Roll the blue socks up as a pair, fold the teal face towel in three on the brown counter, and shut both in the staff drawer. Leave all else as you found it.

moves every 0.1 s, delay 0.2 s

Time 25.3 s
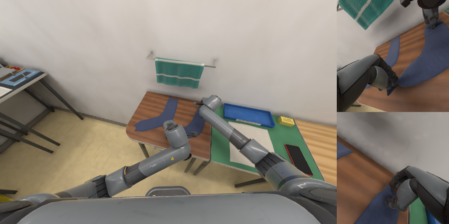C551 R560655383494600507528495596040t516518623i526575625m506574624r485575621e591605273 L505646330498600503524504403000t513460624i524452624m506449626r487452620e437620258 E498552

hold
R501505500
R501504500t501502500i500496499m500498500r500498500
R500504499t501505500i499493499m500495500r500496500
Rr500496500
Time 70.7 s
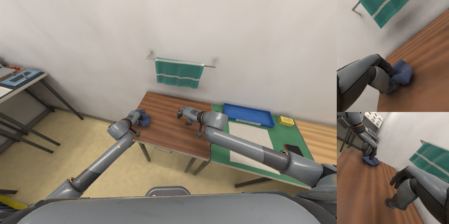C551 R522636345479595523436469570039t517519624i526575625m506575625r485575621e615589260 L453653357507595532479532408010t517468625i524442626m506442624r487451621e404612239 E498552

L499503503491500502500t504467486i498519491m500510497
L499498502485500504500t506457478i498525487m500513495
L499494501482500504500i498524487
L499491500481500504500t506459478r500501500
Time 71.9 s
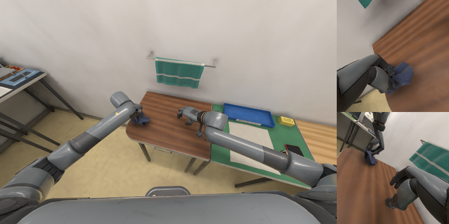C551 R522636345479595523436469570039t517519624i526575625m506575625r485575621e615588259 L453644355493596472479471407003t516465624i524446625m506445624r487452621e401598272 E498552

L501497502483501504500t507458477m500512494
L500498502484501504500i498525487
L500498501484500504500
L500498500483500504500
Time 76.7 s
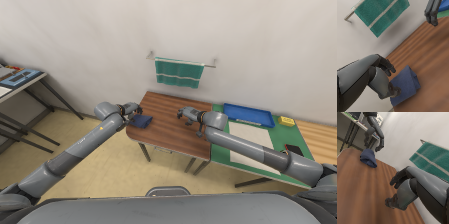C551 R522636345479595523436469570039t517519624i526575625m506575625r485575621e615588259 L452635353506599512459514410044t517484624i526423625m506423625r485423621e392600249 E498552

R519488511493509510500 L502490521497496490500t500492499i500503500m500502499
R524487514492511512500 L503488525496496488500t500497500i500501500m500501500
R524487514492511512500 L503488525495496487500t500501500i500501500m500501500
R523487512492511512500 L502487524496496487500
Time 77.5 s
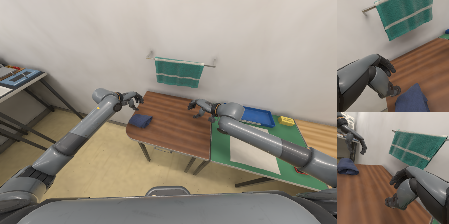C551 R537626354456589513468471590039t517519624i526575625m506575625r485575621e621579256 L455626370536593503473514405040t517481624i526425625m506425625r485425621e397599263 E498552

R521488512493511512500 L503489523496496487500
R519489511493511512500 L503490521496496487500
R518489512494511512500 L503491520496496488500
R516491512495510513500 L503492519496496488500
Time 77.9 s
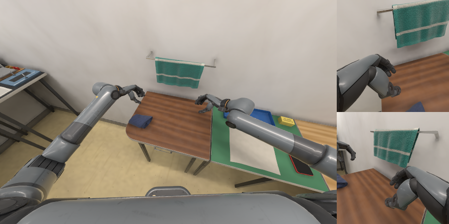C551 R546621359442581511488479597039t517519624i526575625m506575625r485575621e623574254 L457621380553585500481512403040t517481624i526425625m506425625r485425621e401599271 E498552

R514492512495510513500 L504492519496496487500
R512492512496511513500 L504493518496495487500
R510493511497511513500e496512495 L505494516495495487500
R508495511498510513500e494516495 L505494515496496487500
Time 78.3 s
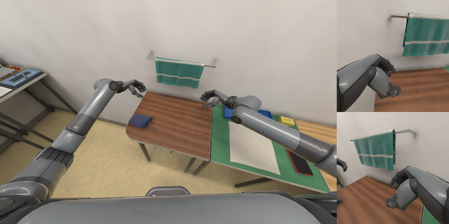C551 R552617365429569516508486599039t517519624i526575625m506575625r485575621e622576253 L459617388569573498489509401040t517481624i526425625m506425625r485425621e406598277 E498552

R506495512498510514500 L505495514496496487500
R504496512499511514500 L505496513496495486500
R502497511500511514500 L505497512496495486500
R500497511500510514500 L506497511496496487500
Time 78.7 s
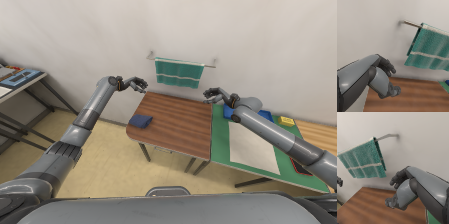C551 R554614371420554526526492596039t517519624i526575625m506575625r485575621e618586250 L462615395583556499496503400040t517481624i526425625m506425625r485425621e411599282 E498552

R499498511500510514500 L506498510496496487500
R499498512500511514500 L506498510496495486500
R499498512501511514500 L507498510495495486500
R498498512501511514500 L507498510495496486500
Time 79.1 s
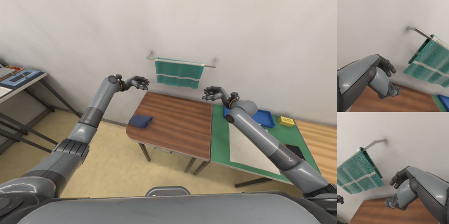C551 R554612376415536539542500591039t517519624i526575625m506575625r485575621e607601248 L465613400593538501503497400040t517481624i526425625m506425625r485425621e416600284 E498552

R498498512500511515500 L506498510496496486500
R498497511500511515500 L506498510496495487500
R498498511501510513500 L507498510496496488500
R498499507501506508500 L504499506498498492500
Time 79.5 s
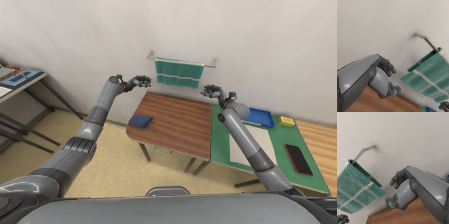C551 R554610382417517553555510583039t517519624i526575625m506575625r485575621e590614248 L468611404598518506508489401040t517481624i526425625m506425625r485425621e422600287 E498552

L502500502499499497500
hold
L500499499
hold
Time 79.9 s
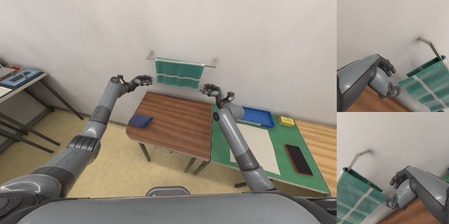C551 R554610384419510558559514580039t517519624i526575625m506575625r485575621e583617249 L470611406599511507509486401040t517481624i526425625m506425625r485425621e424600288 E498552

hold
R491501505 L509501500
R483501509 L520501501
R480501512 L524502501
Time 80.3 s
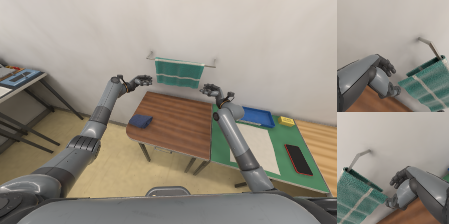C551 R553610385419510558559514580039t517519624i526575625m506575625r485575621e582618250 L471611406599511507509486401040t517481624i526425625m506425625r485425621e424600288 E498552

R480502512 L524502502
R480501511 L523501502
R482502510 L522501501
R489501506 L513501500
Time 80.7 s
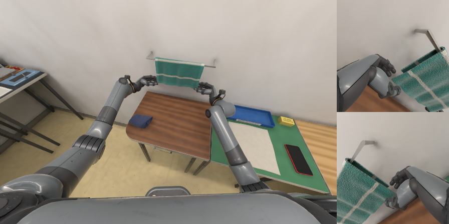C551 R544610390419510558559514580039t517519624i526575625m506575625r485575621e574620255 L482612407599511507509486401040t517481624i526425625m506425625r485425621e429601289 E498552

R496500502
hold
Rt500504500i500497500m500497500r500497500 L500500499t500497500i500502500m500503500r500503500
Rt500506500i500495500m500495500r500495500 Lt500495500i500504500m500505500r501506500
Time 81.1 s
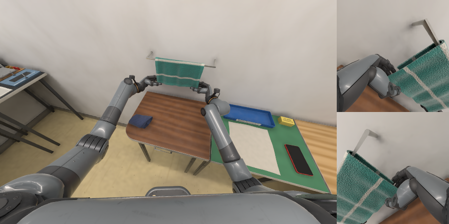C551 R541611392419510558559514580039t517519624i526575625m506575625r485575621e571620257 L485612407599511507509486401040t517481624i526425625m506425625r485425621e430601289 E498552

Rt500506500i500495500m500495500r500495500 L500500500i500504500m500505500
Rt500505500i500495500m500495500r500495500 Lt500495500i500504500m500505500r501506500
Rt500505500i500495500m500495500r500495500 Lt500496500i500504500m500505500r501506500
Rt500505500i499495500m500495500r500495500 Lt500496500i500504500m500505500r501506500
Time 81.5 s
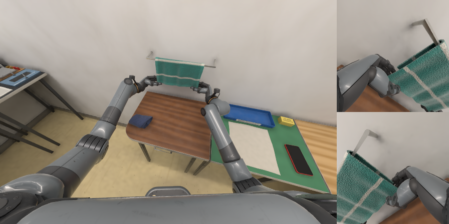C551 R541611392419510558559514580028t517525624i526569625m506569625r485570621e571620257 L485612407599511507509486401031t517477624i526429624m506430625r485431621e430601289 E498552

Rt500504500i499495500m500495500r500495500 Lt500496500i500504500m500505500r501506500
Rt500505500i499495500m500495500r500494500 Lt500496500i500504500m500505500r501506500
Rt500505500i499494500m500495500r500494500 Lt500496500i500504500m500505500r501506500
Rt500505500i499494500m500495500r501494500 Lt500495500i500504500m500505500r501506499
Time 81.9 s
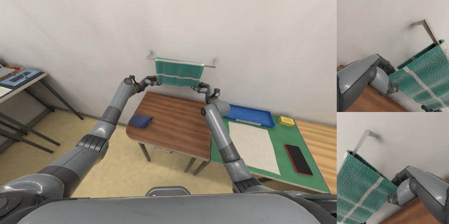C551 R541611392419510558559514580017t517530624i525563625m506563625r486564621e571620257 L485612407599511507509486401021t517472624i525434625m506436625r486438621e430601289 E498552

Rt500505500i499494500m500495500r501494500 Lt500495500i500504500m500505500r501506499
Rt500505500i499494500m500495500r501494500 Lt500495500i500504500m500505500r501506500
Rt500506500i499494500m500495500r501494500 Lt500495500i500505500m500505500
Rt500506500i499493500m500495500r501494500 Lt500495500i500505500m500505500r500504500
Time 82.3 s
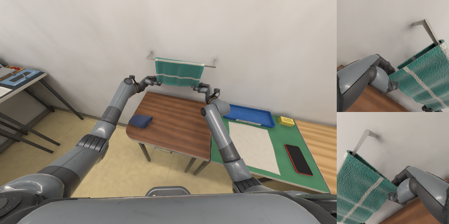C551 R541611392419510558559514580004t517536624i524556625m506557625r487556621e571620257 L485612407599511507509486401010t517467624i525439625m506442625r487446621e430601289 E498552

Rt500506500i499493499m500495500r501494500 Lt500495500i500505500m500506500r500505500
Rt500508499i499493498m500494500r500495499 Lt500494500i500505500m500506500
Rt500505499i500495499m500494500 Lt500494500i500505500m500506500r500503500
Rt502520493i499487495m500495497 Lt500492499i499506500m500505499
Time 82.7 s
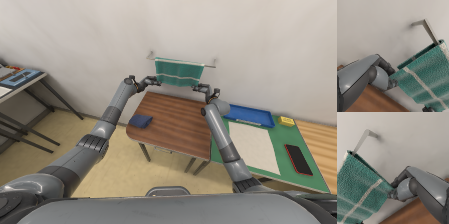C551 R541611392419510558559514580000t516538625i524554626m506552626r487549621e571620257 L485612407599511507509486401000t517463624i524444625m506448626r487451621e430601289 E498552

Rt505536484i498478490m500491494 Lt500496498i499506499
Rt508548474i498472486m500488492 Lt500493498
Lt502477492i499511495m500509495
Rt508545475 Lt505462483i499518491m500512493
